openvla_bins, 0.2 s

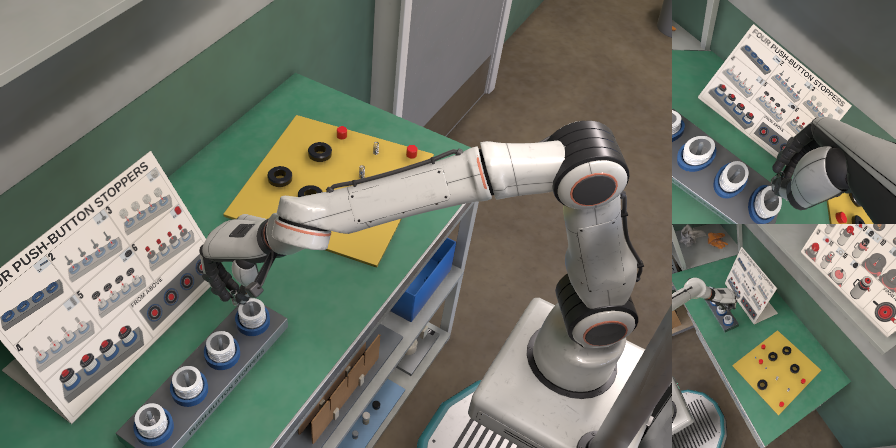R -183 124 1320, -4 65 75, -85 -42 32, 5, tips 21 54 177, 33 81 178, 9 79 178, -14 58 87, -30 57 78. Base. Camera 1201, 0 -67 -74

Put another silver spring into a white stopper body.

110 151 106 128 132 130 0 128 128 128 128 128 128 128 128 128 128 128 128 128 128 128 128 128 128
